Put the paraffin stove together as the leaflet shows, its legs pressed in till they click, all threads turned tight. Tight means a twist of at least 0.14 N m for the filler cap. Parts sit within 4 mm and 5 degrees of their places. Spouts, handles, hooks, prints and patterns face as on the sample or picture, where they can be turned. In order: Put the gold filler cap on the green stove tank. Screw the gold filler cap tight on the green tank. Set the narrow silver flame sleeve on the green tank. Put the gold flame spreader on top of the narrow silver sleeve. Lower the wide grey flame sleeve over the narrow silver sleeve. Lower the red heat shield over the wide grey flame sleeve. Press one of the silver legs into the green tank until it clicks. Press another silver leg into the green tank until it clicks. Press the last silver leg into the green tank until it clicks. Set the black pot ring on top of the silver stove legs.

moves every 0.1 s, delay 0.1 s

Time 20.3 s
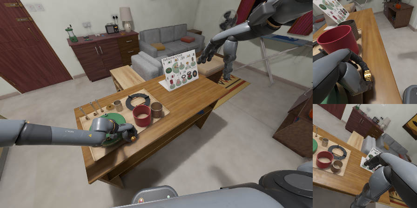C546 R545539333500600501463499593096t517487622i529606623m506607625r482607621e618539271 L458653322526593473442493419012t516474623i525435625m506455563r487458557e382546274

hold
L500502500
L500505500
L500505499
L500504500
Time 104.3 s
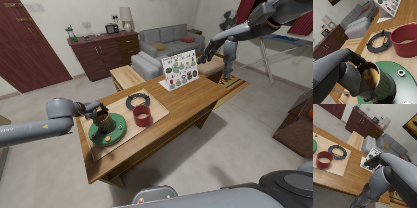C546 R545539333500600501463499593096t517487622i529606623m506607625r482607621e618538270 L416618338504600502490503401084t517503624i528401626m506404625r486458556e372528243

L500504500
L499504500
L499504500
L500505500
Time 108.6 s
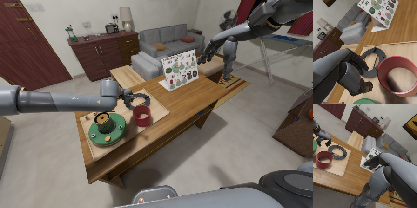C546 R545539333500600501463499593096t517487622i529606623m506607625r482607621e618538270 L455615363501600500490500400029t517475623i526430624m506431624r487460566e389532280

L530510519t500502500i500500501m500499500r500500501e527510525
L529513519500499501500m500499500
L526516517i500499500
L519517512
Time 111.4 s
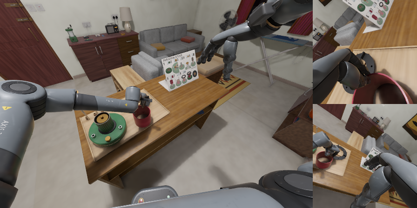C546 R545539333500600501463499593096t517487622i529606623m506607625r482607621e618538270 L472633374499600499490499400000t516462623i524449625m506449624r487460566e408545296

L501485501495500501500i498521490m500518489r500500497
L501483500495500500500r500500497
L500487500497500500500m500517490
Lr500500497
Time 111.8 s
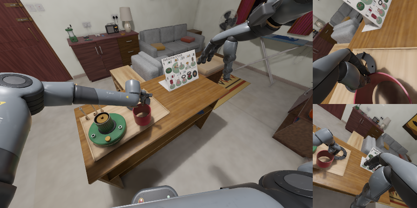C546 R545539333500600501463499593096t517487622i529606623m506607625r482607621e618538270 L472627375499600492490492401000t517462623i524449625m506451624r487460562e410540297

hold
L500500500
L500498499r500499497
L500491499
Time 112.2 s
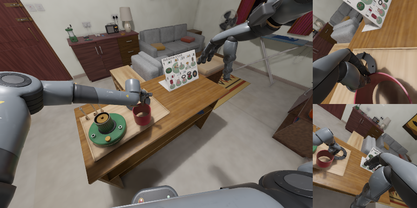C546 R545539333500600501463499593096t517487622i529606623m506607625r482607621e618538270 L472627374498600492490491401000t517462623i524450625m506451624r487460559e410539297

L498482499499500500500
L493471497e493481494
L487462495m500516490r500498499e488473489
L479458492
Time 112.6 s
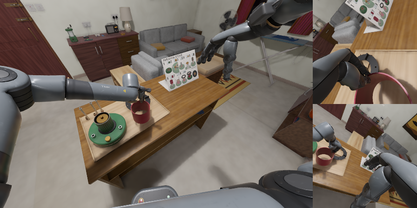C546 R545539333500600500463499593096t517487622i529606623m506607625r482607621e618538270 L470617374498600491490491401000t517462623i524450625m506451624r487459557e408535295

L472458489
L467462487
L463465486498500500500
L461468486498500499500e475483469
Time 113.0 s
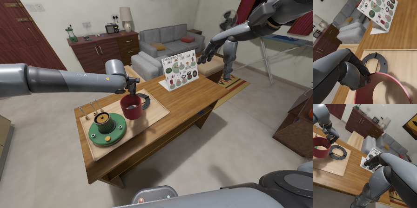C546 R545539333500600501463499593096t517487622i529606623m506607625r482607621e618538270 L458600369498600491490491401000t517462623i524450625m506451624r486457556e398524286

L459471485e477485468
L457475484e477490466
L455477484498500500500e479493466
L454482483e481496466
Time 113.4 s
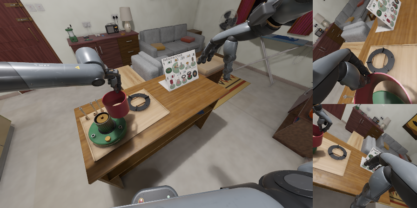C546 R545539333500600500463499593096t517487622i529606623m506607625r482607621e618538270 L439588362500600490490490401000t517462623i524450625m506451624r486457556e387518271

L454488483498500499500e482500466
L458499485e486503472
L467508488
L480513493
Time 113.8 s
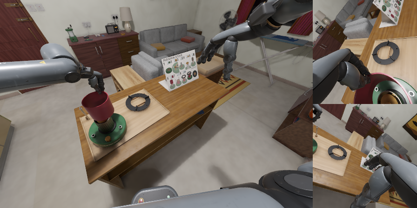C546 R545539333500600501463499593096t517487622i529606623m506607625r482607621e618538270 L420585355501599489490489401000t517462623i524450625m506451624r486457556e379518257

L492514498
L499509500
hold
hold
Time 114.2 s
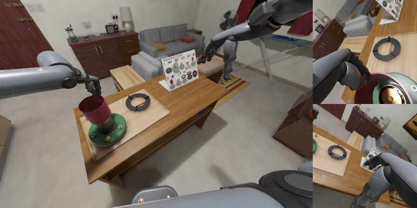C546 R545539333500600500463499593096t517487622i529606623m506607625r482607621e618538270 L417590353501599488490488401000t517462623i524450625m506451624r486457556e377520254

hold
L500506500499500500500
L500513501
L500521501
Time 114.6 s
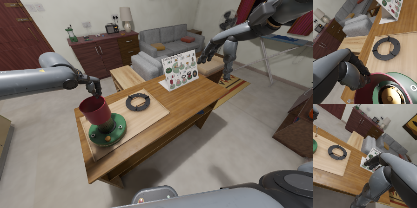C546 R545539333500600501463499593096t517487622i529606623m506607625r482607621e618538270 L417592354501599488490488401000t517462623i524450625m506451624r486457556e377520254

L501527500
L501530499
L500530499
L500530499e501507508
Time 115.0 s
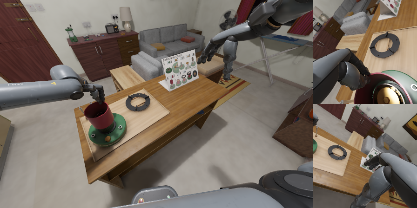C546 R545539333500600501463499593096t517487622i529606623m506607625r482607621e618538270 L417604354501599488490488401000t517462623i524450625m506451624r486457556e377524257

L500528500e501508508
L500521500e501508507
L500514500e501505505
L501506500e501501503
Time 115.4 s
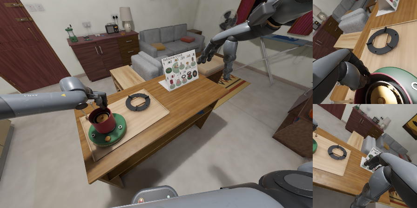C546 R545539333500600501463499593096t517487622i529606623m506607625r482607621e618538270 L417615353501599487490488401000t517462623i524450625m506451624r486457556e377527260

hold
L500499499t507464480m500515490
hold
hold
